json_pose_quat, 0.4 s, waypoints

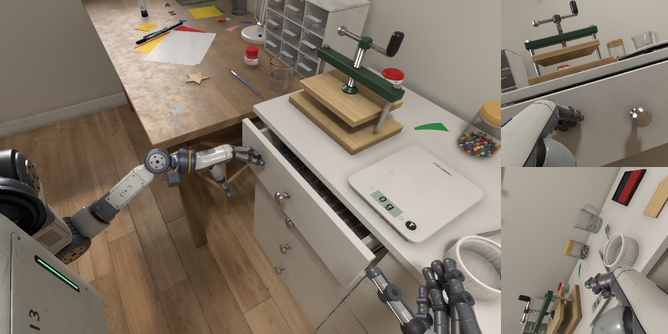R 468 -175 926, 35 92 17, 91 -29 -31, 96, tips 15 -12 123, 21 106 124, 4 106 125, -13 107 122, -28 104 102. L 464 218 694, 53 -44 -72, -82 -5 -57, 96, tips 15 12 123, 21 -106 124, 4 -106 125, -13 -106 122, -28 -104 102. Camera 239 -177 1236, 35 57 -74, 86 -50 2
{"right": {"position": [0.468, -0.175, 0.926], "rotation": [0.528, -0.581, -0.275, -0.555], "gripper": 0.096, "thumb": [0.015, -0.012, 0.123], "index": [0.021, 0.106, 0.124], "middle": [0.004, 0.106, 0.125], "ring": [-0.013, 0.107, 0.122], "little": [-0.028, 0.104, 0.102]}, "left": {"position": [0.464, 0.218, 0.694], "rotation": [0.053, -0.625, 0.686, -0.370], "gripper": 0.096, "thumb": [0.015, 0.012, 0.123], "index": [0.021, -0.106, 0.124], "middle": [0.004, -0.106, 0.125], "ring": [-0.013, -0.106, 0.122], "little": [-0.028, -0.104, 0.102]}}

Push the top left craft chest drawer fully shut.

{"left": {"position": [0.506, 0.218, 0.694], "rotation": [0.057, -0.625, 0.685, -0.370], "ring": [-0.014, -0.113, 0.120]}}
